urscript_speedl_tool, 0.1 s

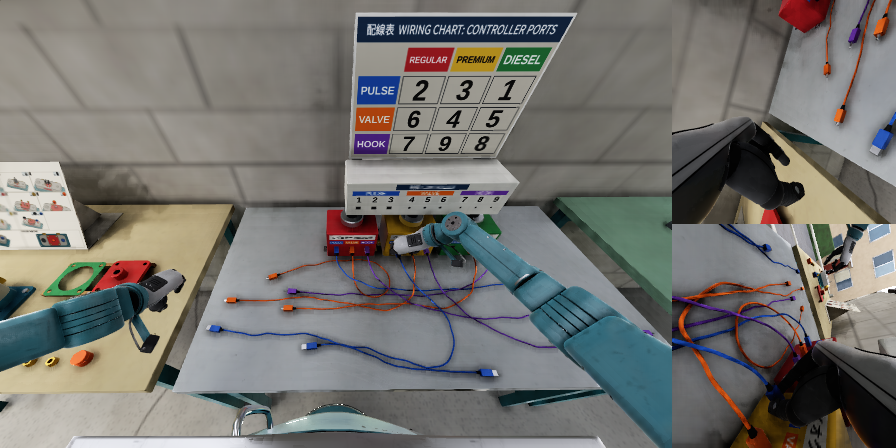R 206 599 450, -3 90 43, -100 1 -9, 3, tips 14 35 124, 16 60 125, 7 45 63. L -412 528 256, -41 91 11, -28 -1 -96, 16, tips 15 -25 125, 15 -69 125, 6 -43 74. Base. Head 0 46. Camera 663, 0 72 69, 100 0 0

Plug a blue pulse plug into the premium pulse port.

speedl(in_tool([0.011, 0.010, -0.005, 0.03, 0.06, 0.44]), a=5) # right
rq_move(254) # right
set_thumb([0.000, 0.000, 0.000]) # right
set_index([0.000, 0.000, 0.000]) # right
set_middle([0.000, 0.000, 0.000]) # right
speedl(in_tool([0.000, 0.000, 0.000, 0.00, 0.00, 0.00]), a=5) # left
rq_move(213) # left
set_thumb([0.000, 0.000, 0.000]) # left
set_index([0.000, 0.000, 0.000]) # left
set_middle([0.000, 0.000, 0.000]) # left
set_base([0.000, 0.000, 0.00])
set_head([0.00, 0.00])
